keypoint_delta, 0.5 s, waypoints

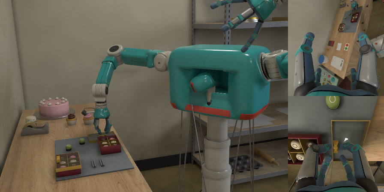R -232 538 1516, 0 100 0, 48 0 88, 33, tips 0 -24 124, 23 0 123, 0 23 123, -23 0 123. L 236 22 878, -75 58 32, 39 -1 92, 126, tips 0 73 123, 73 0 123, 0 -73 123, -73 0 123. Base. Camera 601, -1 23 97, 100 3 0

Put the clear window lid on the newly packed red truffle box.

R499526499516500528488500476t500511500i490500500m500490500r509500500 L499500500501501500500500500 B500500500
